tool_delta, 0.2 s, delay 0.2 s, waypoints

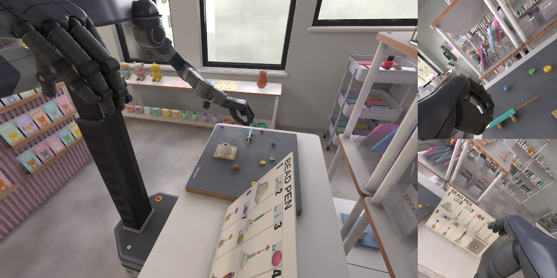R -167 100 257, 0 100 0, 96 0 -29, 96, tips 15 -12 123, 21 106 124, 4 106 125, -13 107 122, -28 104 102. L 144 481 791, 41 90 -12, -87 43 26, 0, tips 17 -45 119, 23 -55 123, 6 -56 121, -10 -40 63, -21 -39 57. Base. Camera 577, -2 58 82, 100 4 0

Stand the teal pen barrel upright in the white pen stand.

R500501500500500500500 L501504520503500500520t499516506i501491503m500491504r500500502l500500503 B500501500
